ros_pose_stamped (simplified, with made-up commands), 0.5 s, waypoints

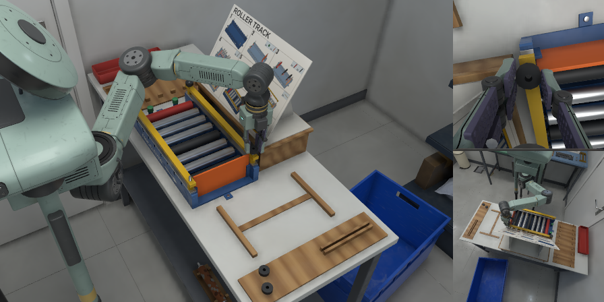R 697 -26 134, 0 0 -100, -99 17 0, 28. Base. Camera 87 -857 1076, 38 62 -68, 86 -52 1
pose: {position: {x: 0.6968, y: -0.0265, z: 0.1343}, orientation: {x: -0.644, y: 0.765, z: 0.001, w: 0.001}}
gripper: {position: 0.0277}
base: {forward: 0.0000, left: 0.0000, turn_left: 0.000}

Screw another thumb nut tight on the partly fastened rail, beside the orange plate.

pose: {position: {x: 0.6978, y: -0.0270, z: 0.1333}, orientation: {x: -0.150, y: 0.989, z: 0.001, w: 0.001}}
gripper: {position: 0.0227}
base: {forward: 0.0000, left: 0.0001, turn_left: 0.000}
